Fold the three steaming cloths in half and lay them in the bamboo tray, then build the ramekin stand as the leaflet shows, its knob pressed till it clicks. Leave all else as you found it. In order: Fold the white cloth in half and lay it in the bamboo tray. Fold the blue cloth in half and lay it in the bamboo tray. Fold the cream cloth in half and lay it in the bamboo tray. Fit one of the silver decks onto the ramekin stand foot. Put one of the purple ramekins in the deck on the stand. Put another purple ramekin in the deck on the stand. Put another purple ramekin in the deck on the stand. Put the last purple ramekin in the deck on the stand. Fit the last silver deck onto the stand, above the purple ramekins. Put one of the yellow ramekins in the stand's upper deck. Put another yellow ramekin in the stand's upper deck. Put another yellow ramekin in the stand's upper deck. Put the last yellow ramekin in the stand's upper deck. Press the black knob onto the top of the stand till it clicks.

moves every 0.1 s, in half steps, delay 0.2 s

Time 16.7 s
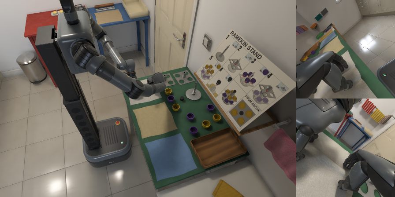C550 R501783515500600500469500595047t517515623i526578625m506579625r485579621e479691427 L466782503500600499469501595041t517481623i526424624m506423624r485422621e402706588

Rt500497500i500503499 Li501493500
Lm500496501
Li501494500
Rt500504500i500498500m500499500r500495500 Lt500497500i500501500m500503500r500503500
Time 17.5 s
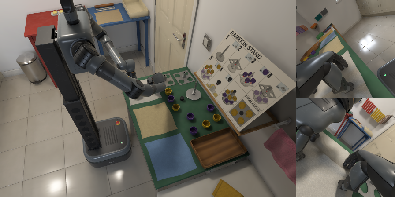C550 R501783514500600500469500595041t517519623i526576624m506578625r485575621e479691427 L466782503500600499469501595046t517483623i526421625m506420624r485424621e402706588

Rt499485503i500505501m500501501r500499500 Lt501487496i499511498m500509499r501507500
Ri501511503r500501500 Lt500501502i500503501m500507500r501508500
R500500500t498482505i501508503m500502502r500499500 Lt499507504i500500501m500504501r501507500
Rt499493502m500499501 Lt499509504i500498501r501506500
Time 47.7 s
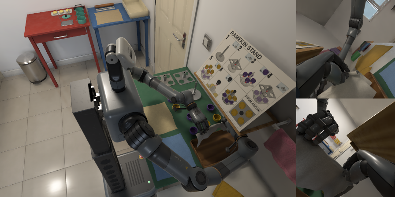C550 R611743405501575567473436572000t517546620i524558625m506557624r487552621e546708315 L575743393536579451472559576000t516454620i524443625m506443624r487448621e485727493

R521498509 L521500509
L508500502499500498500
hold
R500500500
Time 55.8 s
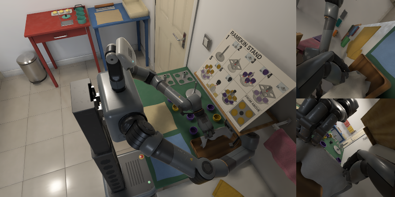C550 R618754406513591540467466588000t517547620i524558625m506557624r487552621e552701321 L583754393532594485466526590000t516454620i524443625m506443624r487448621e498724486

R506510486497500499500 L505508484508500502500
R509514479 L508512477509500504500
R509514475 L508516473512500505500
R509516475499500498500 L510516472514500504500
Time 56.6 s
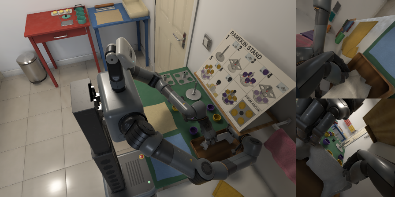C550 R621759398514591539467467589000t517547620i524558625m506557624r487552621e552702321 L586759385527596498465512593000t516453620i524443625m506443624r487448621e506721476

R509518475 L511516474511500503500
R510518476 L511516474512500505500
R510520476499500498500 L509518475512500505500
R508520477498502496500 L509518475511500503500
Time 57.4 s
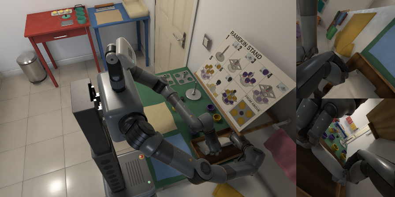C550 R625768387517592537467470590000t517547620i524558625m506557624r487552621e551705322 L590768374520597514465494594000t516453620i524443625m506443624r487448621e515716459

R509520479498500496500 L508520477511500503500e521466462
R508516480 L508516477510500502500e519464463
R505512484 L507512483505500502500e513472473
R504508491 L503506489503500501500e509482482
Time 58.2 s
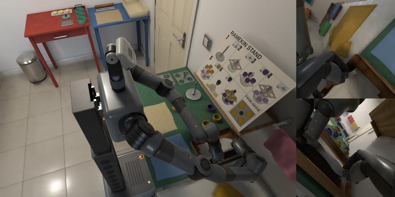C550 R628773380518592536466472590000t517547620i524558625m506557624r487552621e552707327 L593773367517596524466483592000t516453620i524443625m506443624r487448621e521707445

hold
hold
hold
hold
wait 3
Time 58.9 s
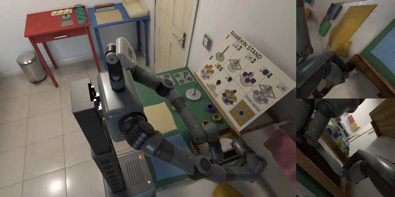C550 R628773380518592535466472590000t517547620i524558625m506557624r487552621e552707327 L593774367517596524466483592000t516453620i524443625m506443624r487448621e521707445

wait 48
R500496500 L500494500497500499500
R500488500 L498488501494500497500e507494521
R500478500502502499500 L499478503488500495500e507490539
R500468500 L499468503481500494500e504496550
R499462498504500498500 L497462504477500492500e497506554
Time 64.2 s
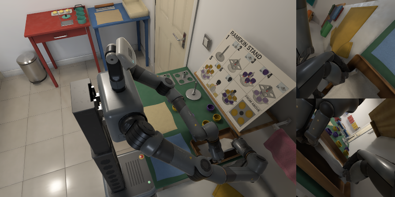C550 R628772380518592535466472590000t517547620i524558625m506557624r487552621e552706326 L592772367519596521465486593000t516453620i524443625m506443624r487448621e521707447

R499460498504500498500 L497462504476500490500
R499460498504500498500 L498462501475500491500
R501460497504500500500 L498462501476500493500
R502462495506502499500 L500462500477500492500
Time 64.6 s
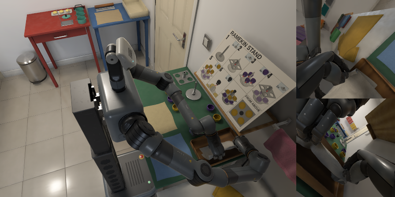C550 R628764380520591537467471590000t517547620i524558625m506557624r487552621e551704320 L593764367525597504465505594000t516453620i524443625m506443624r487448621e521707458

R502464495506502499500 L499464498476500490500
R501464493507500501500 L499466498476500490500
R501464493510500502500 L501468497476498490500
R502466492509502500500 L502468495476498488500
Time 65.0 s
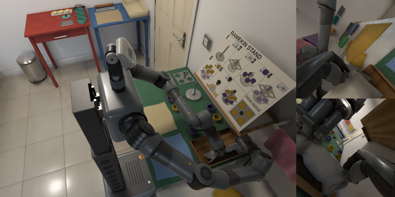C550 R628756379521589541467467589000t517547620i524558625m506557624r487552621e550701316 L593755366531594487466523591000t516453620i524443625m506443624r487448621e518711466

R502468492509502500500 L502468495476500488500
R502468492509500500500 L500468496476500490500
R503468489509500500500 L502470495478498489500
R504474486504502498500 L503478489482498491500
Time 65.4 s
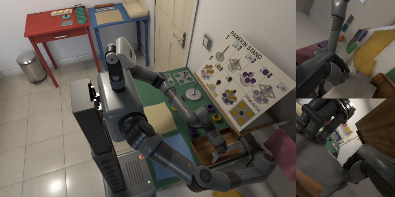C550 R628748377521586547468461586000t517547620i524558625m506557624r487552621e549699313 L593748365539588471468542585000t516453620i524443625m506443624r487448621e513716469

R505482484497502495500 L504484482488500495500
R508494477488502490500 L507494476
R511500474481500490500 L511500469
R511504474478500489500 L513506468503500501500
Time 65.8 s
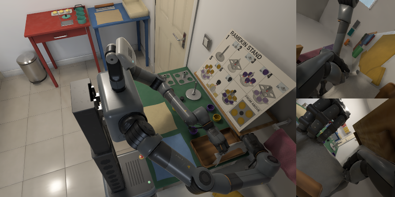C550 R630743374524585547468462587000t517547620i524558625m506557624r487552621e548698311 L594743362543582462470553580000t516454620i524443625m506443624r487448621e510720469

R509508475478502489500 L510508472505500502500
R505516484481502490500 L506514481509500504500
R502520495485500492500 L504520491514502509500
R500518500488500495500 L503516496512502510500
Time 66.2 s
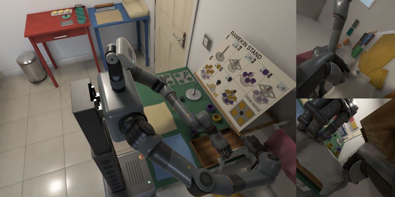C550 R632745368531589532466478592000t517547620i524558625m506557624r487552621e548693308 L597745356542583464470550581000t516454620i524443625m506443624r487448621e513718462

R501512502 L500510500507502505500
R500506500497500499500 L498506501504500503500
hold
hold
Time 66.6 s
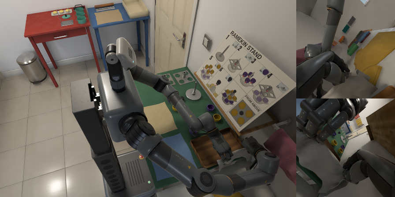C550 R632748367534590526466486593000t517547620i524558625m506557624r487552621e548693307 L597749355537588470469542585000t516453620i524443625m506443624r487448621e516714460

hold
L500500500
hold
hold
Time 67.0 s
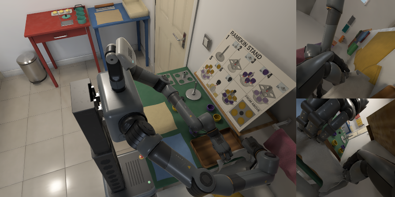C550 R632748367534590526466486593000t517547620i524558625m506557624r487552621e548693307 L597749355537588470468542585000t516453620i524443625m506443624r487448621e516714460

hold
hold
hold
hold
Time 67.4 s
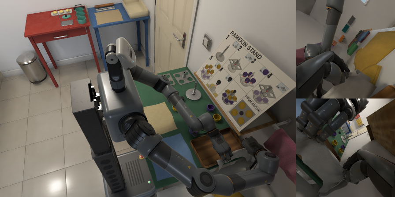C550 R632748367534590526466486593000t517547620i524558625m506557624r487552621e548693307 L597749355537588470468542585000t516453620i524443625m506443624r487448621e516714460

hold
hold
hold
hold
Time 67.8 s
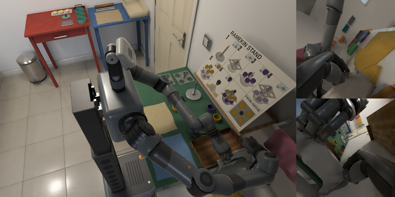C550 R632748367534590526466486593000t517547620i524558625m506557624r487552621e548693307 L597749355537588470468542585000t516453620i524443625m506443624r487448621e516714460

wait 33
R498504505 L497502504
R497506511 L496506509
R493512517497500499500 L493512517498502501500
R491516525496500500500 L491516525499502503500
R489520531496500502500 L489520531
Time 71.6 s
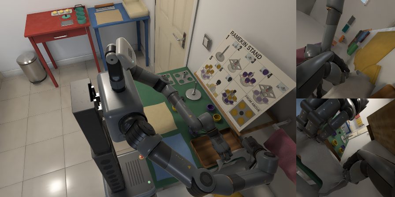C550 R632749368534590526466486593000t517547620i524558625m506557624r487552621e548693307 L597749356537588470468542585000t516453620i524443625m506443624r487448621e516715460

R487520532496500502500 L489522531499500503500
R487520532496500500500 L488522529
R489520531496498500500 L488522529499502503500
R489520531494498501500 L486522530
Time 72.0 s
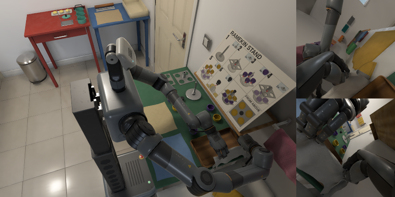C550 R630753374533591523466488593000t517547620i524558625m506557624r487552621e548694309 L595753361536588469468542585000t516453620i524443625m506443624r487448621e514716466

R489520531495500503500 L489520531501502502500
R487522532495500503500 L489520531502500504500
R489520531496500502500 L488520529502500504500
R487520532496500502500 L487522532503502505500
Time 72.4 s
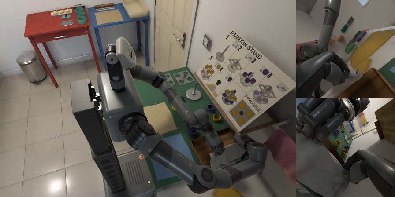C550 R627758381532593520465492593000t517547620i524558625m506557624r487552621e550695312 L592758368534589469469542585000t516453620i524443625m506443624r487448621e512716472

R487520532495500503500 L487520532
R490518532495500503500 L489518531502500504500
R489518531495500503500 L489520531502500504500
R487518532495500503500 L489518531502502504500
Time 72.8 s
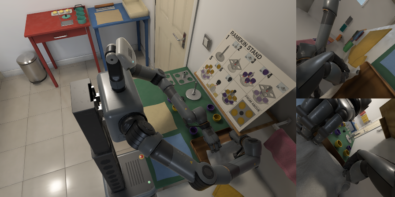C550 R625763387530594517465494594000t517547620i524558625m506557624r487552621e551697315 L590763374531590470468540586000t516453620i524443625m506443624r487448621e511715477

R487518532495500503500 L487518532502502504500
R487518532493500504500 L487518532502500504500
R488516533493500504500 L487518532502500504500
R488516533494500501500 L488516533502502504500
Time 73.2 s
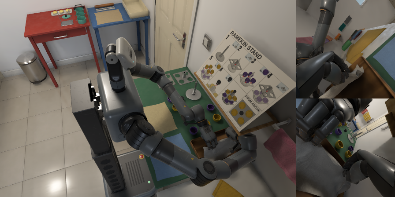C550 R622767394528595513466497594000t517547620i524558625m506557624r487552621e553698319 L587767381529591471468538587000t516453620i524443625m506443624r487448621e509714482

R487516534494500501500 L487514532502502504500
R487514532495500503500 L488514529502500504500
R490512528495500503500 L490514528502500504500
R492510523 L493510522
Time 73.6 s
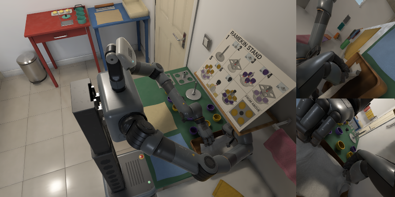C550 R620771401526596508466501594000t517547620i524558625m506557624r487552621e555698325 L585770388527592472468536588000t516453620i524443625m506443624r487448621e507712488

R494506514498498501500 L496506514
R498502505 L496504505501500502500
hold
hold
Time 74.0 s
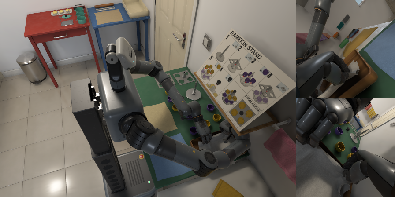C550 R618773406524597506465503594000t516547620i524558625m506557624r487552621e556699329 L583773393525593473467535588000t516453620i524443625m506443624r487448621e506711491

hold
hold
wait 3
R500496496 L501494497499500498500
R500488491505500502500 L501488493
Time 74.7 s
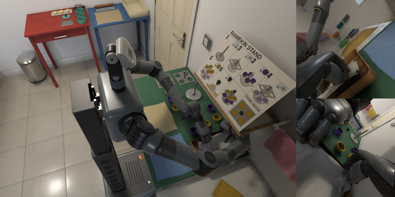C550 R618773406524597506465503594000t516547620i524558625m506557624r487552621e556699329 L583773393525593473467534588000t516453620i524443625m506443624r487448621e506711491

R503478485513502502500 L502478487498500496500
R504468478520502503500 L503470480498498496500
R506464472522500504500 L504462478497498495500
R506462472522500504500 L503460476497498495500
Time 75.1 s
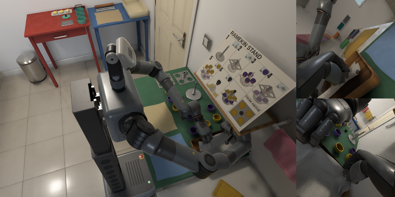C550 R619769404523597512466497594000t516547620i524558625m506557624r487552621e555699326 L583770391527592472467535588000t516453620i524443625m506443624r487448621e506711490

R507462474522500504500 L503462476497498495500
R507462474523500506500 L503462476497500495500
R506464472523500506500 L506462477497500495500
R507464471522502504500 L507462474496498493500
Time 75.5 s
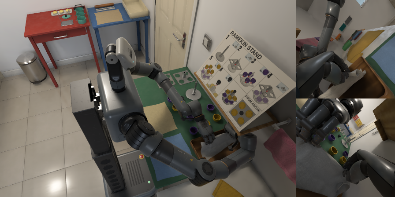C550 R620761399520594528466480592000t516547620i524558625m506557624r487552621e552700319 L584761386530591471467538586000t516453620i524443625m506443624r487448621e505714489

R509466470521502505500 L506464472494498492500
R509466470520500503500 L506466472494498492500
R510468468518500504500 L508466473492498493500
R512470467518502504500 L510470472491496491500
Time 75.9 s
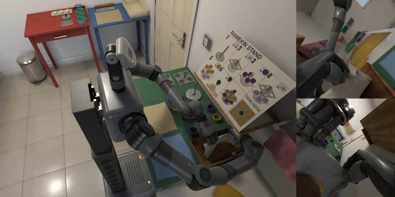C550 R621753393517589543468464588000t516547620i524558625m506557624r487552621e549702315 L586753380535588468469543585000t516453620i524443625m506443624r487448621e506715486

R513472466516502505500 L511470469490496490500
R513474466513500502500 L510472468491498491500
R513478466509500500500 L512476467494498492500
R513484466503502496500 L513484464495498496500
